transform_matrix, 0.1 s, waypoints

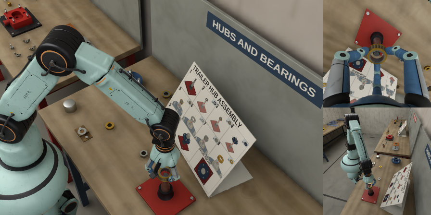R 319 -370 153, 0 0 -100, 0 100 0, 43, tips 0 -30 146, 26 15 146, -25 14 146. Base. Camera -95 -913 1242, 40 54 -75, 80 -60 -1
matrix: -1.000 0.003 0.002 0.319 0.003 1.000 -0.001 -0.370 -0.002 -0.001 -1.000 0.153; gripper: 0.043; thumb: 0.000 -0.030 0.146; index: 0.026 0.015 0.146; middle: -0.025 0.014 0.146
base: 0.000 0.000 0.000

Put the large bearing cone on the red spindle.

matrix: -1.000 -0.010 0.001 0.320 -0.010 1.000 -0.008 -0.373 -0.001 -0.008 -1.000 0.133; gripper: 0.029; thumb: 0.000 -0.014 0.140; index: 0.007 0.005 0.138; middle: -0.007 0.002 0.137
base: -0.001 0.000 0.000
